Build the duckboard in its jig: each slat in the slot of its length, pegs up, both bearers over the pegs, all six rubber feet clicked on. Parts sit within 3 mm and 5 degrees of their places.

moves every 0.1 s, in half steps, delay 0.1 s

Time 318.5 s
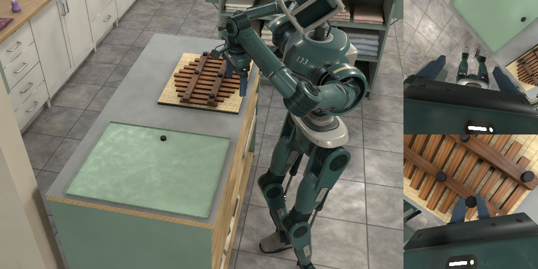C538 R523799785465591478446500584025e604723766 L523713582501600500469500595110e568691530

R506514571
R504520542
R503514518
R500504506
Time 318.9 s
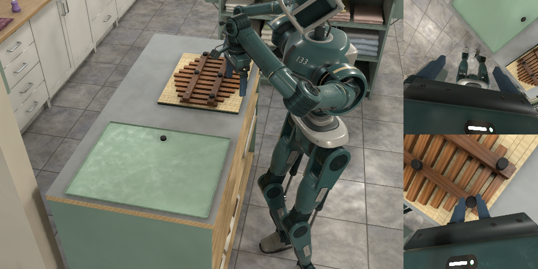C538 R524802798465591478446500584025e599726767 L523713582501600500469500595110e568691530

R501500502
hold
hold
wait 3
R509512501500502500500
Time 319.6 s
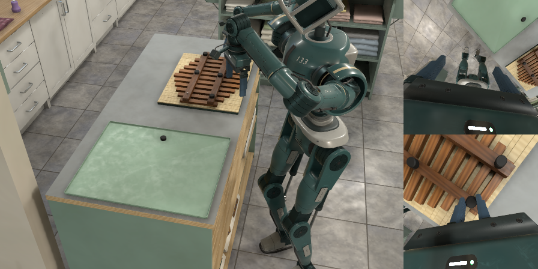C538 R525802799465591478446499584025e599726767 L523713582501600500469500595110e568691530

R517522504
R512522504
R503516501
R494510496
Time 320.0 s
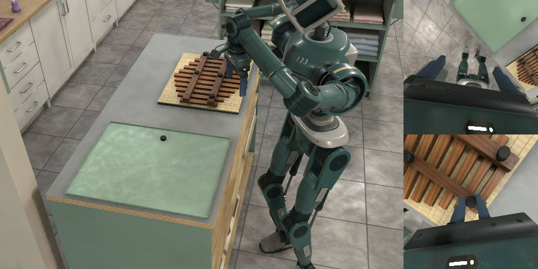C538 R527806799464591478447499585025e600728767 L523713582501600500469500595110e568691530

R491504493
R493504494507500491500
R497504497511500480500
R499508498515500474500
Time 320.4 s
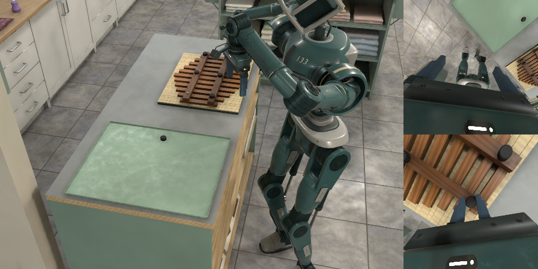C538 R526807799471594483447499585025e597725767 L524713582500600500469500595110e568691530

R502512499516500476500
R502508499509500485500
hold
hold
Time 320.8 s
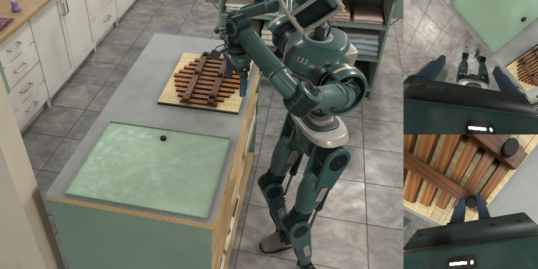C538 R526808799482598491447498585025e593721768 L523713581501600500469500595110e568691530

R500512500500500500500
R500516500
R500506500
R501494497
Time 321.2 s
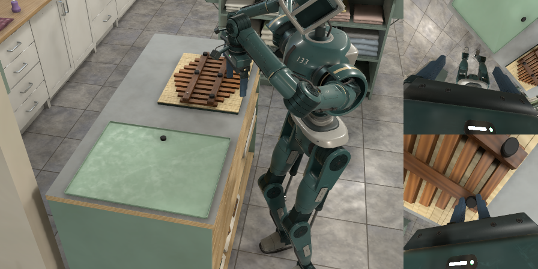C538 R526808799482598491447498585025e593721768 L524713581500600500469500595110e568691530

R501492497
R499492498
hold
hold
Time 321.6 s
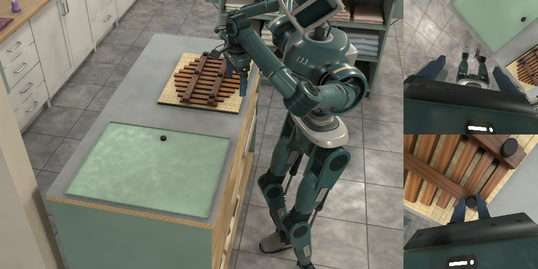C538 R526807799482598491447498585025e593721768 L523713582501600500469500595110e568691530

hold
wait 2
R499504498
R499508498498500501514
R499506498498500501509
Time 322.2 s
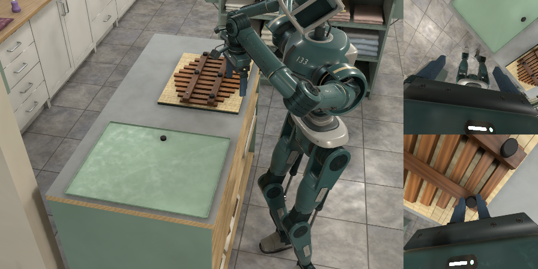C538 R526808799482598490447499585031e593721768 L523713582501600500469500595110e568691530

hold
hold
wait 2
R499478498
R495458489500500500503
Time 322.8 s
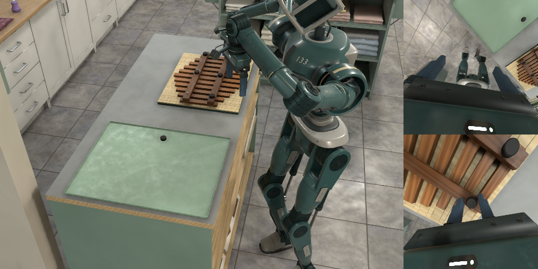C538 R526806798482598490447499585034e593721768 L523713582501600500469500595110e568691530

R482460458502504499500
R466474428502508499500
R456488410500510500500
R452498405498514501500e482490503
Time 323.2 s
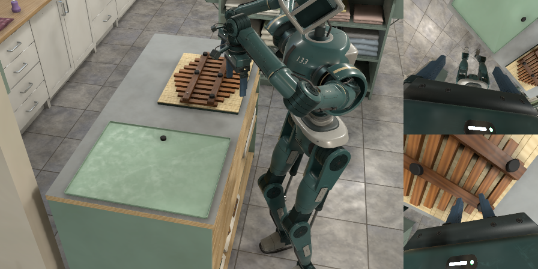C538 R519800785481598492452498587037e594715768 L523713582501600500469500595110e568691530

R454500404498516501500e474496504
R454500404500516500500e466498506
R454500404499514498500
R452500405498514501500
